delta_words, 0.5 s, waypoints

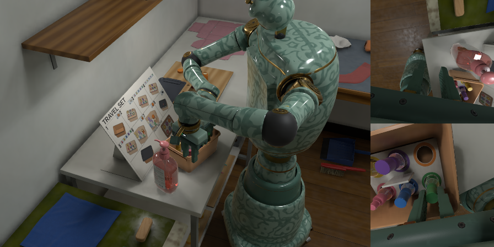R 78 1029 1191, 2 100 -1, 65 -1 76, 20. L 3 862 894, 1 100 0, -72 1 69, 28. Base. Camera 1898, -1 63 78, 100 2 0

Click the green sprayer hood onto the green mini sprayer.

R up 2 near 1 tipleft 1 close 20 L right 1 down 1 tipaway 0 B500500500
